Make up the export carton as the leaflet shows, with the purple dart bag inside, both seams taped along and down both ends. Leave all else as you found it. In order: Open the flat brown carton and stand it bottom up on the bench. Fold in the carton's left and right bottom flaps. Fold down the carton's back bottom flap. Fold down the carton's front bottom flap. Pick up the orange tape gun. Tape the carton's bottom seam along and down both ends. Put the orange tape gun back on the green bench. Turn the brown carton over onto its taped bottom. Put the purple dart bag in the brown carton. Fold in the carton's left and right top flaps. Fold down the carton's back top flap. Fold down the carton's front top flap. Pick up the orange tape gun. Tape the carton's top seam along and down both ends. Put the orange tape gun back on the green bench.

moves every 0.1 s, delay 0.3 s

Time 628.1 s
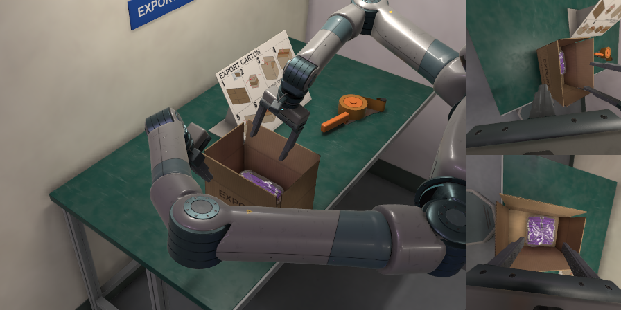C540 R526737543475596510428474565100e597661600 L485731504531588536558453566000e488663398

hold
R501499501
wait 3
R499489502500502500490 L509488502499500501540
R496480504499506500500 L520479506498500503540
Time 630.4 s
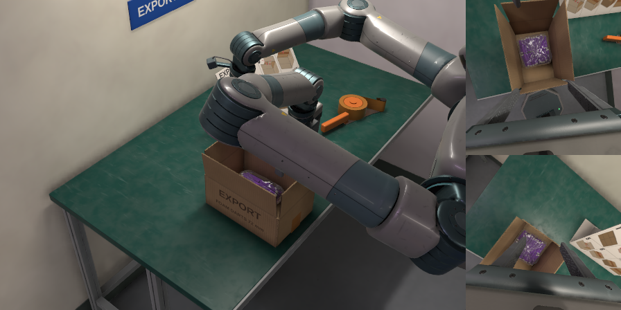C540 R498732566484598513525491596090e587663594 L546731523500598518566486574128e503634441

R478501517496525502500 L547504513496500507500
R487500509 L528502507
hold
hold
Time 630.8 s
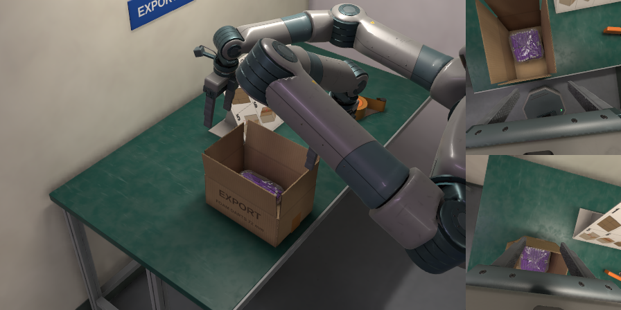C540 R488733574487598511559499581090e581665589 L566733530489599512566498575128e519628464

hold
hold
R501518500500500500500 L501517499
R501537499 L500535499
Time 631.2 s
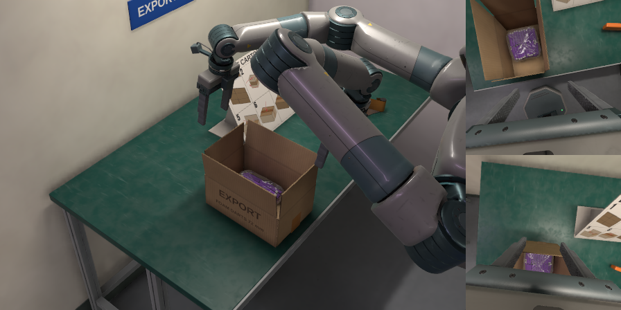C540 R486733576487598511566500575090e578666586 L570733531487598511566500575128e526626471

R502552498e497526499 L499549499
R503554496e497527499 L496551501501500500500
R509543491 L492543505502500501500
R515530486 L489533509503500503500
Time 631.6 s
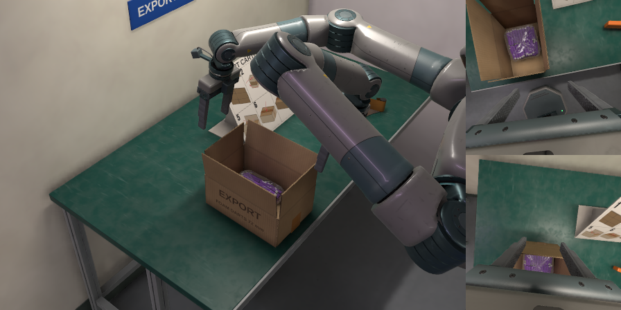C540 R486739576487598511566500575090e578668587 L570739531487598511566501575128e526629473

R522516481 L483520514504500504500e500513508
R524507478 L480510516504500505500
R520502482 L483503513
hold
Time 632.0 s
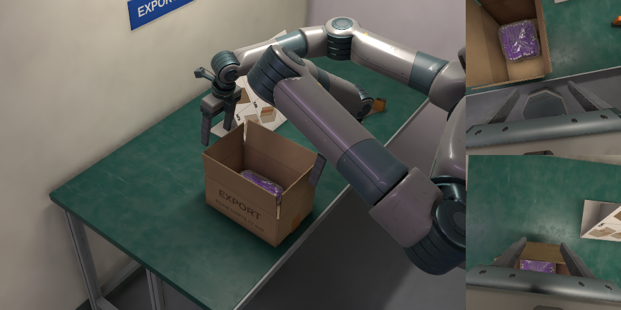C540 R489753574487598512566500575090e579675588 L567752533485598513566500575128e525638477

hold
hold
hold
hold
